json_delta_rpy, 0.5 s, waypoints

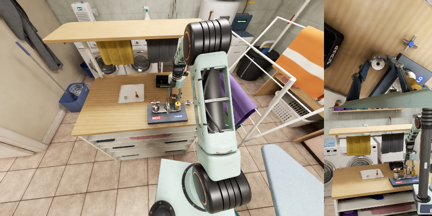R 570 135 41, 0 0 -100, -51 -86 0, 63. Camera -6 146 645, 60 9 -80, 15 -99 0

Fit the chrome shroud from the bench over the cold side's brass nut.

{"arm": {"position": {"x": -1.0, "y": 0.2, "z": 0.1}, "rotation": {"roll": 0.0, "pitch": -0.1, "yaw": 0.0}, "grip": 0.17}}
